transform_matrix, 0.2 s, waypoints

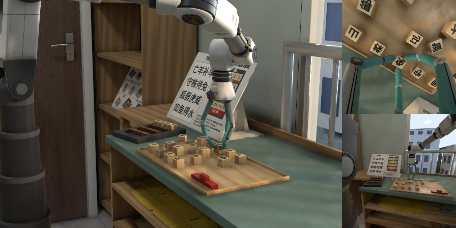R 574 -224 815, 0 0 -100, 2 100 0, 25, tips 0 -16 199, 18 9 199, -18 9 199. Base. Camera -399 -1488 1267, 52 83 -22, 85 -53 0
matrix: -1.000 0.020 -0.005 0.574 0.020 1.000 -0.001 -0.224 0.005 -0.001 -1.000 0.815; gripper: 0.025; thumb: 0.000 -0.016 0.199; index: 0.018 0.009 0.199; middle: -0.018 0.009 0.199
base: 0.000 0.000 0.000

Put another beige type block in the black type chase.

matrix: -1.000 0.019 -0.005 0.574 0.019 1.000 -0.001 -0.224 0.005 -0.001 -1.000 0.841; gripper: 0.010; index: 0.013 0.007 0.198; middle: -0.012 0.007 0.198
